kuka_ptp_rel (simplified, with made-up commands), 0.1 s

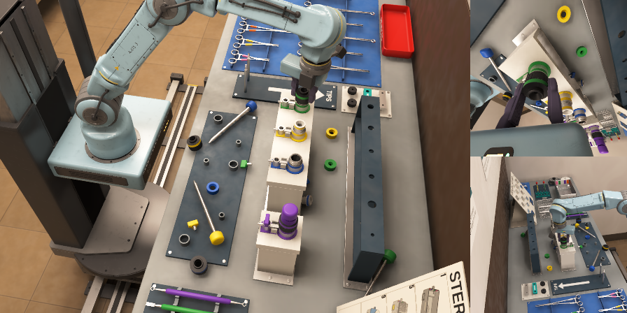R joints -9 31 -17 69 -22 97 76, 625 -6 163, 0 -2 -100, 93 -38 1, 35. Torso joints 412. Base. Camera 606 -826 917, -12 62 -77, 98 19 0

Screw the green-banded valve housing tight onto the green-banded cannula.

PTP_REL {A1 -1.50, A2 0.27, A3 -3.04, A4 0.18, A5 1.23, A6 0.91, A7 10.37}
GRIP(0.3)
